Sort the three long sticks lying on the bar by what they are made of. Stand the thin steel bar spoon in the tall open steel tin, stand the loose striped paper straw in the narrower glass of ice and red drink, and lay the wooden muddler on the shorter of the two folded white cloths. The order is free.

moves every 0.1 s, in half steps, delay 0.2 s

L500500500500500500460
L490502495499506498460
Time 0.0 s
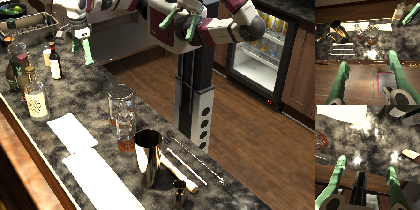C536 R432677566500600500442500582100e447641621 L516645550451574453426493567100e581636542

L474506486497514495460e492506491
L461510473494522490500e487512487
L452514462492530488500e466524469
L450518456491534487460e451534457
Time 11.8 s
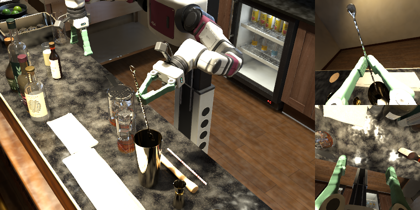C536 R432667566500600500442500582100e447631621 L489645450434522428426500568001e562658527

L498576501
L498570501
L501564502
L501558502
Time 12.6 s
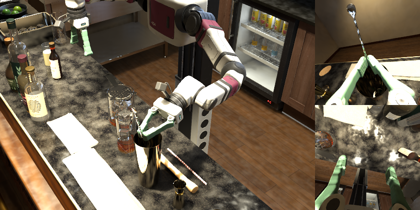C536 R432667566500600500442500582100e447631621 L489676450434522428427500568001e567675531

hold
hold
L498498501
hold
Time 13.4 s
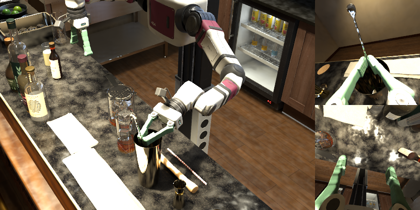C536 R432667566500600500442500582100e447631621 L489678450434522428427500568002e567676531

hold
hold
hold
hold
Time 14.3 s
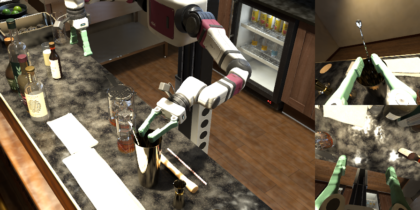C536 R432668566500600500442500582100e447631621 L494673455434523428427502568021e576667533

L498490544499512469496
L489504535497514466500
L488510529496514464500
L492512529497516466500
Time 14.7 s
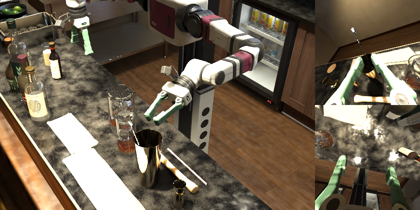C536 R432667566500600500442500582100e447631621 L496670465434535433435518574020e581652535

L498512527496516467500
L500514526496518467500
L500516526497518469500
L502520522497518469500
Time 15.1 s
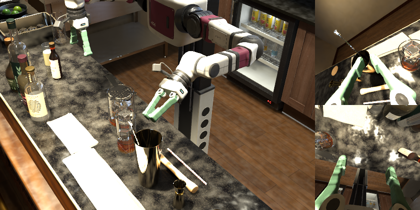C536 R432667566500600500442500582100e447631621 L494673471438550440451535580017e580651534

L502524518497518469500
L504526514497520469500
L508530512497520469500
L510532512498520471500
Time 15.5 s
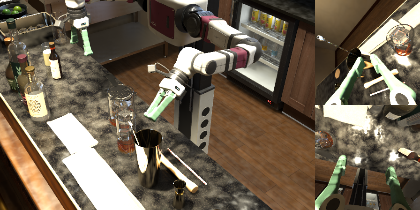C536 R432667566500600500442500582100e447631621 L495678475443562446473547584017e578654533

L512532511498522471500
L513534509499522469500
L514534507501520471500
L513536506501520471500
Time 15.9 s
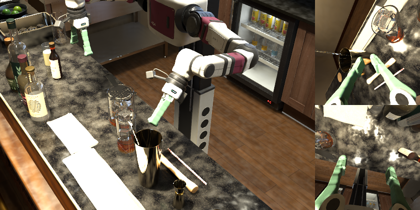C536 R432667566500600500442500582100e447631621 L498685477450574454498552586017e575659531

L515536505499522469500
L516536506501522471500
L519536507502522470500
L520536506502522470500
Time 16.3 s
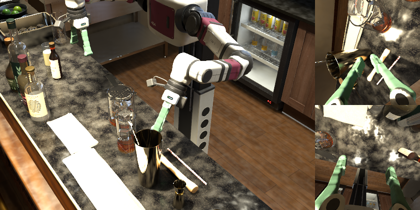C536 R432667566500600500442500582100e447631621 L501693478460583462523550584017e571663530

L520534506503522472500
L520534506505522471500
L520534506505522471500
L520534506506522472500
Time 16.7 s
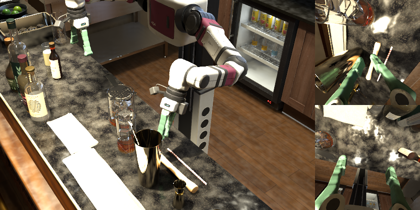C536 R432667566500600500442500582100e447631621 L505701479474592470548540579017e566668529

L521532508508522471500
L524532508508522471500
L524532508508522471500
L524530508508520471500
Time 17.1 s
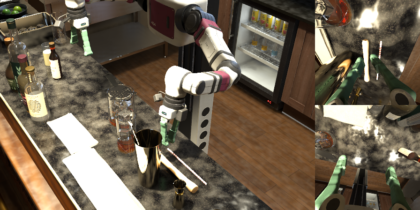C536 R432667566500600500442500582100e447631621 L509708480487596477565526571017e562671528

L524526508509520473500
L521522508509518477500
L514518507507514481500
L508510505
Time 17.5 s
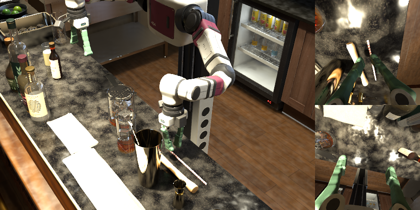C536 R432667566500600500442500582100e447631621 L515714482504599484579507561017e557674528

hold
hold
L500516500
L499534498
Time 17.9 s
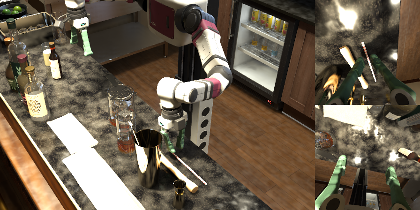C536 R432667566500600500442500582100e447631621 L516716483510599486582500557017e555676528

L500532500
L500518500
L500510500
L500508500
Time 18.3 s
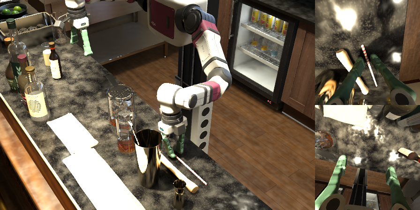C536 R432667566500600500442500582100e447631621 L516722482510599486582500557017e555679529

L501510502
L501514502
hold
L500514500502500499492
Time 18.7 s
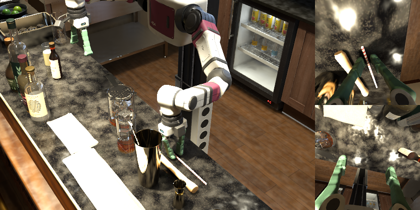C536 R432667566500600500442500582100e447631621 L516723482510598485582501557016e555679529

L500514500502500499492
L500514500503500501492
hold
hold
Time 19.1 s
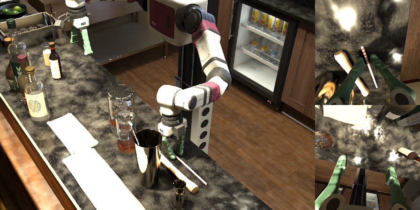C536 R432667566500600500442500582100e447631621 L516723483510598485582500557015e555679529

L498514497500500500492
hold
hold
R497502492
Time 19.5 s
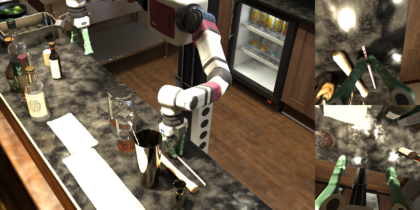C536 R432667567500600500442500582100e447631621 L517724483510599486582500557003e555680529

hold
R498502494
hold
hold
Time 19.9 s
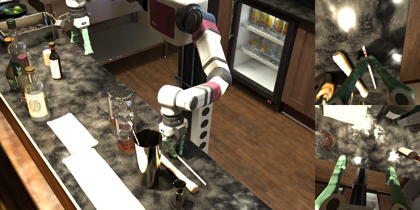C536 R432667567500600500442500582100e447630621 L517724483510599486582500557002e555680529

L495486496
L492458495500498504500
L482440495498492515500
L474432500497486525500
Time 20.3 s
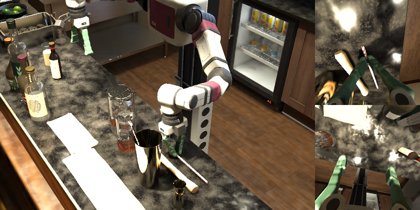C536 R432667566500600500442500582100e447631621 L516721483509599486582501557001e555679529

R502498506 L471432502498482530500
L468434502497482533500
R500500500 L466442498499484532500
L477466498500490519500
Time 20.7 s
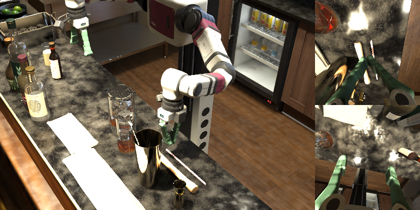C536 R432667566500600500442500582100e447631621 L510707482492598484573516566000e557672527

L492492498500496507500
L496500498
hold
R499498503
